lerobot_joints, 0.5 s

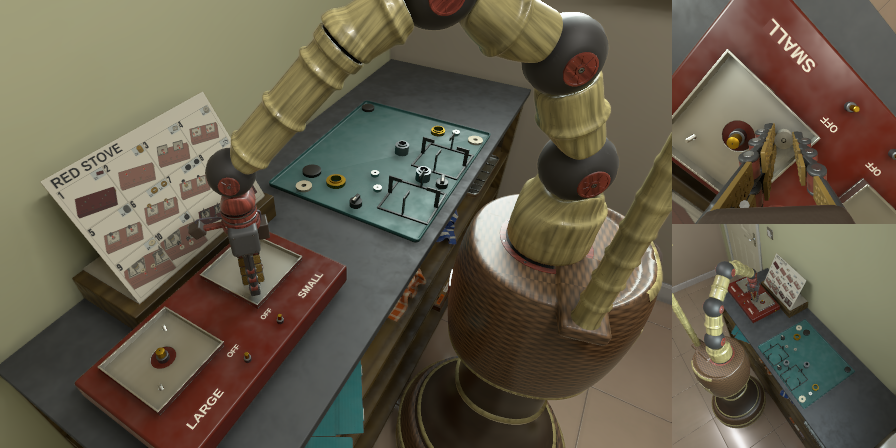R joints -23 24 28 84 0 43 170, 596 241 101, 0 0 -100, -54 84 0, 22. Torso joints 257. Base. Camera 235 768 816, 24 -70 -67, -95 -31 -2
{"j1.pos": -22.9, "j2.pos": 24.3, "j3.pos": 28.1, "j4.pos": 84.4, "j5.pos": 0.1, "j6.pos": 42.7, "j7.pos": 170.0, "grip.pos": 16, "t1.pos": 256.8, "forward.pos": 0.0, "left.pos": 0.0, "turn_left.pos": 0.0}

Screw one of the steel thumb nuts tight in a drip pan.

{"j1.pos": -22.9, "j2.pos": 24.3, "j3.pos": 28.0, "j4.pos": 84.4, "j5.pos": 0.1, "j6.pos": 42.8, "j7.pos": 170.0, "grip.pos": 24, "t1.pos": 256.8, "forward.pos": 0.2, "left.pos": 0.1, "turn_left.pos": 0.0}
